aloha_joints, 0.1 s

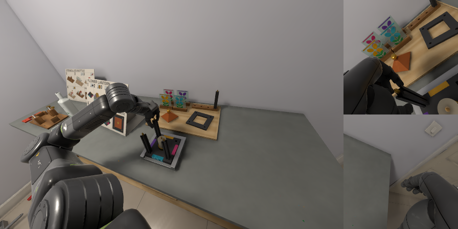R joints 131 34 -62 103 91 -115 68, 417 -128 402, 0 0 -100, 100 0 0, 96, tips 15 -12 123, 21 106 124, 4 106 125, -13 107 122, -28 104 102. L joints 140 108 -107 138 69 -88 47, 348 430 139, 2 1 -100, -94 -34 -2, 20, tips 15 -22 125, 15 -71 126, 6 -43 74, -10 -41 65, -21 -39 59. Torso joints 178. Base. Head 44 31. Camera 143 64 491, 52 59 -62, 69 -72 -12
[2.437, 1.887, -1.860, 2.405, 1.198, -1.539, 0.827, 0.21, 0.015, -0.022, 0.125, 0.015, -0.071, 0.126, 0.006, -0.043, 0.074, -0.010, -0.041, 0.065, -0.021, -0.039, 0.059, 2.290, 0.593, -1.087, 1.804, 1.589, -2.007, 1.195, 1.00, 0.015, -0.012, 0.123, 0.021, 0.106, 0.124, 0.004, 0.106, 0.125, -0.013, 0.107, 0.122, -0.028, 0.104, 0.102, 0.178, 0.000, 0.000, 0.000, 0.770, 0.549]

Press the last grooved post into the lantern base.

[2.456, 1.849, -1.801, 2.384, 1.257, -1.591, 0.826, 0.21, 0.015, -0.022, 0.125, 0.015, -0.071, 0.125, 0.006, -0.043, 0.074, -0.010, -0.041, 0.065, -0.021, -0.039, 0.059, 2.290, 0.594, -1.087, 1.804, 1.589, -2.006, 1.194, 1.00, 0.015, -0.012, 0.123, 0.021, 0.106, 0.124, 0.004, 0.106, 0.125, -0.013, 0.107, 0.122, -0.028, 0.104, 0.102, 0.178, 0.000, 0.000, 0.000, 0.769, 0.548]
